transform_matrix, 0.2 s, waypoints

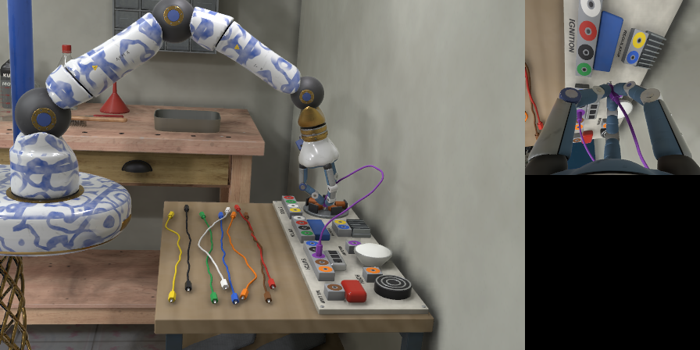R 661 161 115, 25 7 -97, 97 -2 25, 6, tips 0 -11 144, 10 5 145, -10 5 145. Base. Camera 665 -1264 562, -10 96 -27, 99 13 6
matrix: 0.004 0.968 0.250 0.661 0.997 -0.023 0.074 0.161 0.077 0.249 -0.966 0.115; gripper: 0.006; thumb: 0.000 -0.011 0.144; index: 0.010 0.005 0.145; middle: -0.010 0.005 0.145
base: 0.000 0.000 0.000

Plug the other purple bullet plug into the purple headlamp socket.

matrix: -0.117 0.929 0.350 0.695 0.992 0.090 0.091 0.135 0.053 0.358 -0.932 0.115; gripper: 0.009; thumb: 0.000 0.004 0.135; index: -0.016 -0.005 0.127; middle: 0.015 -0.007 0.127
